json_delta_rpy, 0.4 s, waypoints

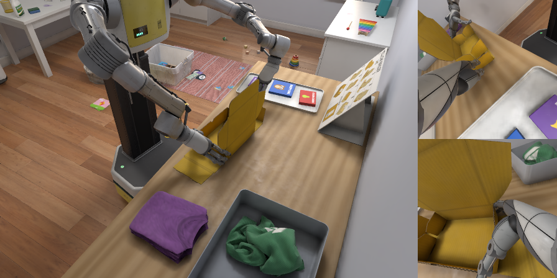R 577 -98 811, -12 74 -66, 97 -6 -24, 104, tips 6 -40 114, 30 137 120, 5 139 123, -12 144 108. L 537 331 826, 0 17 -98, -7 98 17, 39, tips 30 -105 101, 28 -155 105, 3 -165 111, -19 -161 99. Base. Camera 1130 -756 1633, -48 55 -68, 75 66 0

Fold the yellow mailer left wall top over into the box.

{"right": {"position": {"x": -0.3, "y": 2.8, "z": -4.1}, "rotation": {"roll": 0.2, "pitch": -1.5, "yaw": 0.3}, "thumb": {"thumb_x": 1.0, "thumb_y": 2.0, "thumb_z": 2.0}, "index": {"index_x": 0.7, "index_y": -3.3, "index_z": 1.9}, "middle": {"middle_x": 0.3, "middle_y": -1.6, "middle_z": 0.9}}, "left": {"position": {"x": -4.4, "y": -55.2, "z": 36.2}, "rotation": {"roll": 2.1, "pitch": 0.8, "yaw": 0.0}, "grip": 0.41, "thumb": {"thumb_x": 0.4, "thumb_y": 0.1, "thumb_z": 0.2}, "index": {"index_x": -0.1, "index_y": 0.0, "index_z": 0.0}, "middle": {"middle_x": 2.6, "middle_y": -8.2, "middle_z": -10.4}, "ring": {"ring_x": 0.3, "ring_y": 4.7, "ring_z": 6.9}}, "base": {"forward": 0.1, "left": 0.0, "turn_left": 0.0}}
